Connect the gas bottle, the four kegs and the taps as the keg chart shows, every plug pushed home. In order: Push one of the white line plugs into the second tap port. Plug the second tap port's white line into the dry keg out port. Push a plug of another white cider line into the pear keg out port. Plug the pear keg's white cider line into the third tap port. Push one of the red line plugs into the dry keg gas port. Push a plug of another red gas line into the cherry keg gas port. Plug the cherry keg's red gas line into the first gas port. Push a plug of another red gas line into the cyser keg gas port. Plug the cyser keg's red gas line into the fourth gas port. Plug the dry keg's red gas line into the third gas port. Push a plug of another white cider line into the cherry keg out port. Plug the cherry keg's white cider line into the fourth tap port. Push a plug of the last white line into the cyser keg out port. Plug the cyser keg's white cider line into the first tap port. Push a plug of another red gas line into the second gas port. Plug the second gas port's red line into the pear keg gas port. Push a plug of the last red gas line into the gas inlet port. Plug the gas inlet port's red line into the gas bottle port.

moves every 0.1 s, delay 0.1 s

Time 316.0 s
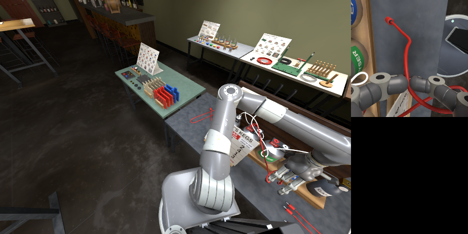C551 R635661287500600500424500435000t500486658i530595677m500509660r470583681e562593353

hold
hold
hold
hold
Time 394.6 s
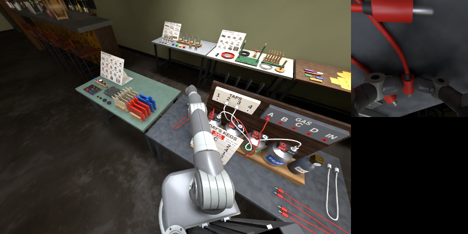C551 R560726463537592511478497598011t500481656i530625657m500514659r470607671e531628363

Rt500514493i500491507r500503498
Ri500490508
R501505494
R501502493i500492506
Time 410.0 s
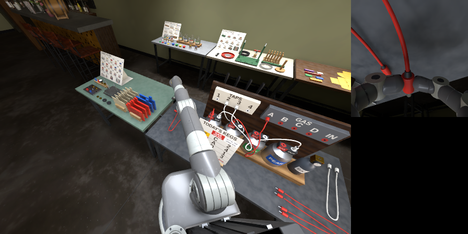C551 R523705466537592513467500594011t500481657i530595677m500514661r470601674e513620361

R473492498
R473490495499498500500
R474488492500498500500
R474485490500498500500
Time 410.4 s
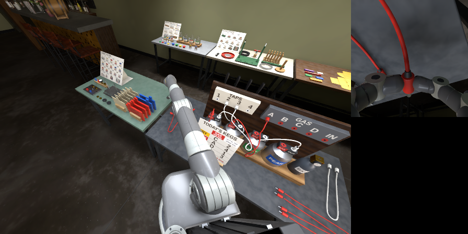C551 R513701464537592514464500593011t500481657i530595677m500514661r470601674e508620360

R475486489500498500500t500508496m500487493
R485492494t500507496m500489494
R496497498
hold
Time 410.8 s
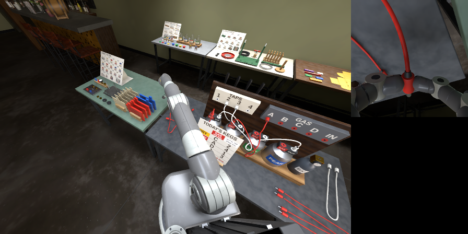C551 R505696461536592515462500593011t500481657i530595677m500514661r470601674e503608358

R500500500
hold
hold
hold
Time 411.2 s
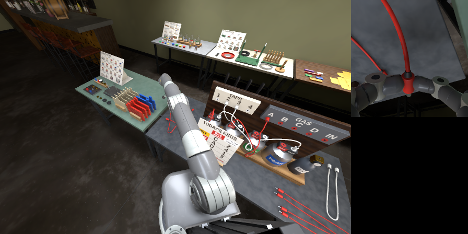C551 R504696461536592515462500593011t500481657i530595677m500514661r470601674e502609358

hold
hold
hold
hold
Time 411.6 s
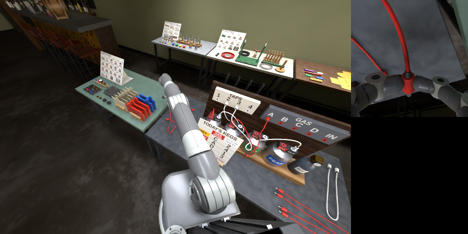C551 R504697461536592515462500593011t500481657i530595677m500514661r470601674e502609358

hold
hold
hold
R500498500
R500490498
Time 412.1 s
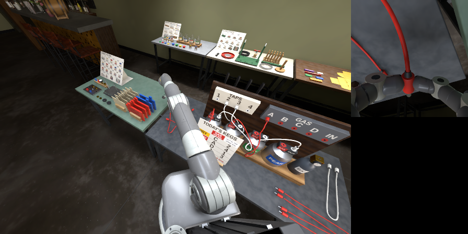C551 R504697461536592515462500593011t500481657i530595677m500514661r470601674e502609358

R499480496
R498468491t500508496m500487493
R498460487t500507497m500488494
R498455484500501499500t500507496m500488493e500454485
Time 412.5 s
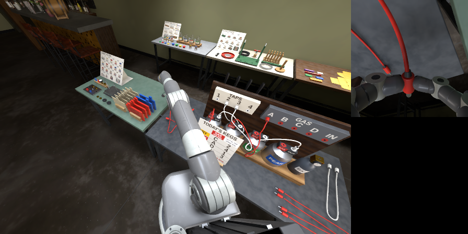C551 R504688459536592515462500593010t500481657i530595677m500514661r470601674e502599356

R497455481500502499500t500509495m500486492e500457484
R497456481500502499500t500510494i500500499m500483490
R497456480500501498500t500512494m500481489
R497456480500501498500t500513493m500479487
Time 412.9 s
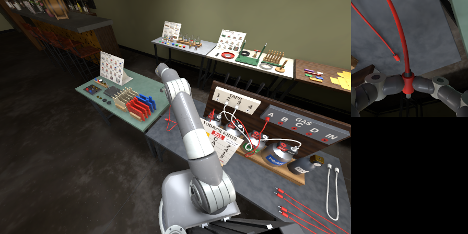C551 R503669452537591516463499593010t500481657i530595677m500514661r470601674e501579349

R497456481500501498500t500514492m500477486
R498456481
R498456481499501499500i500499501
R498455480499501499500
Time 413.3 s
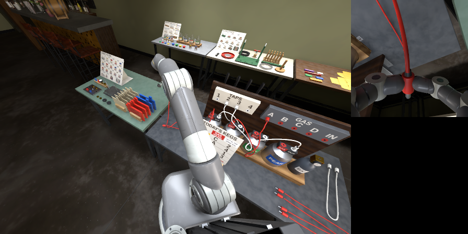C551 R501650443539590517464499593009t500481657i530595676m500514661r470601674e500564339

R498456481
R498456482500501499500
R498456482
R499455482
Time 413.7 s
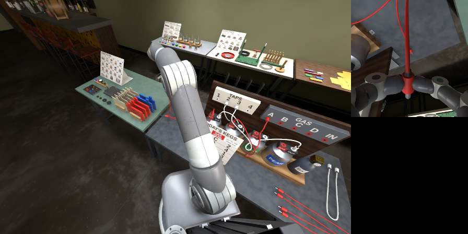C551 R500630435540590517464499593009t500481657i530594677m500514661r470601674e501553330

R499455482
R499455482499500500500
R499455482498500501500
R499455481498500502500
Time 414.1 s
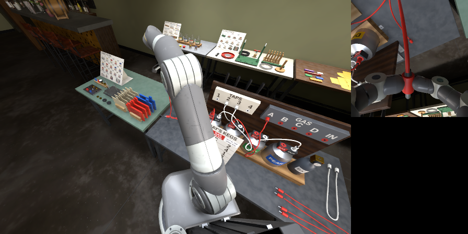C551 R500611427540590517464499593009t500481657i530594677m500514661r470601674e503546321

R500456481499500502500
R501456480498499502500
R501458478498499502500
R499463476498499501500
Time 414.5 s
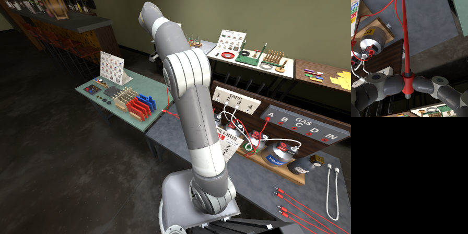C551 R500591418537591516463499593009t500481657i530594677m500514661r470601674e505540315

R497468475
R495478479
R496487485
R498495492
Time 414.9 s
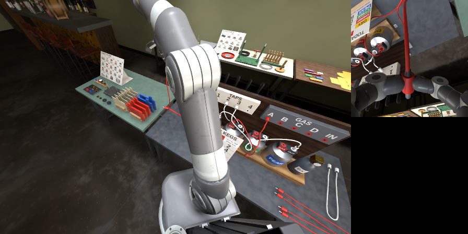C551 R498577407536592515461500592009t500481657i530594677m500514661r470601674e507535306

hold
R500500500
hold
hold
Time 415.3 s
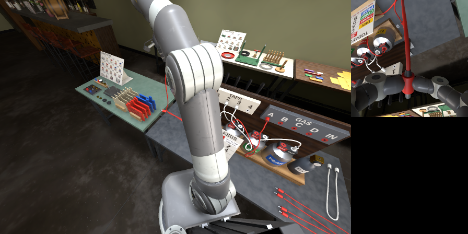C551 R498576406536592515462500592009t500481657i530594677m500514661r470601674e507535306

hold
hold
hold
hold
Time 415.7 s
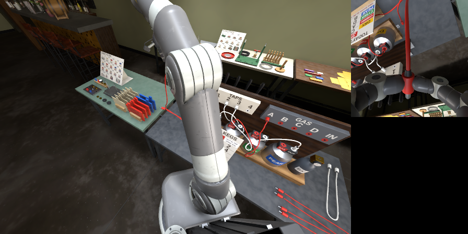C551 R498576406536592515462500592009t500481657i530594677m500514661r470601674e507535306

hold
hold
hold
hold
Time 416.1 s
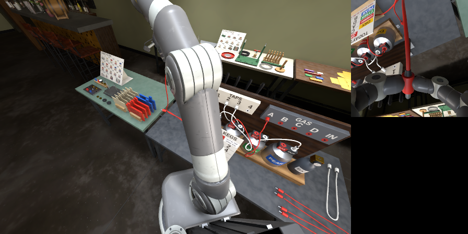C551 R498576406536592515462500592009t500481657i530594677m500514661r470601674e507535306

hold
hold
hold
hold
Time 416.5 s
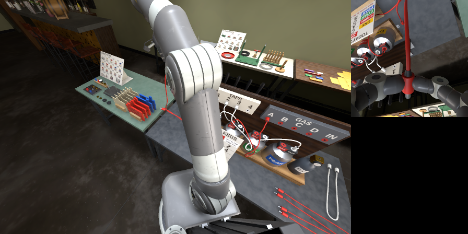C551 R498576406536592515462500592009t500481657i530594677m500514661r470601674e507535306

hold
hold
hold
hold
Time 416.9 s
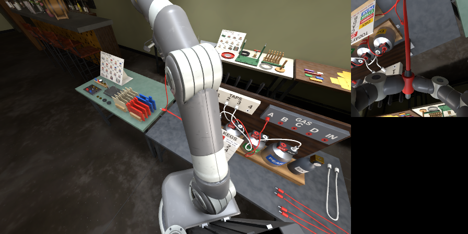C551 R498576406536592515462500592009t500481657i530594677m500514661r470601674e507535306

hold
hold
hold
hold
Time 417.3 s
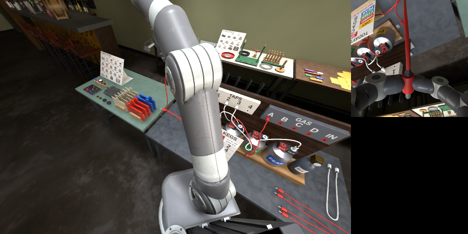C551 R498576406536592515462500592009t500481657i530594677m500514661r470601674e507535306

hold
hold
R500501502501500500500
R498508514503500501500
R496515527506500502500
